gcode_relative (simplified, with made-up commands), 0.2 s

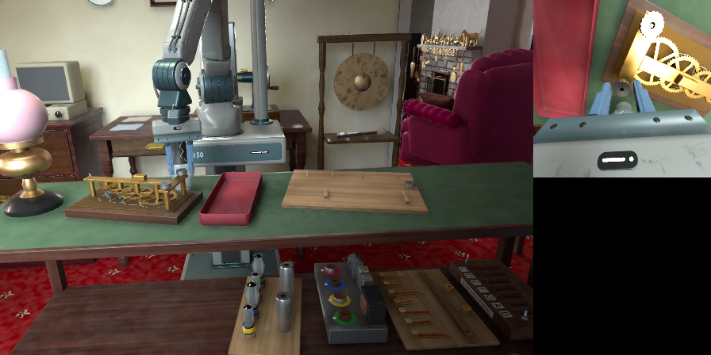R 478 -71 95, 0 0 -100, 21 -98 0, 34. Base. Camera 1424 98 398, -94 4 -33, 5 100 -3

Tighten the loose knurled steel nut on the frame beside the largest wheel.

G91 G1 X0.4 Y-0.4 Z-0.1 A0.3 B0.5 C21.6 S34.3
